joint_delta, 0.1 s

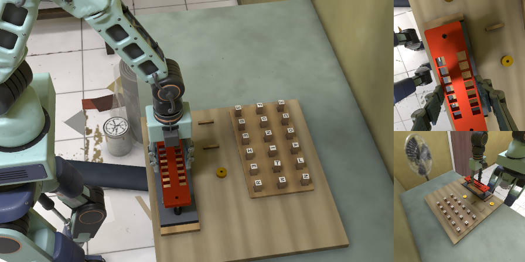R joints 30 23 19 133 -17 27 -87, 370 -73 106, 0 0 -100, 100 0 0, 61. Torso joints 409. Base. Camera 324 -823 1162, 9 62 -78, 99 -15 0

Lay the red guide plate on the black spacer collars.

R499502498499499499502490 B500500500
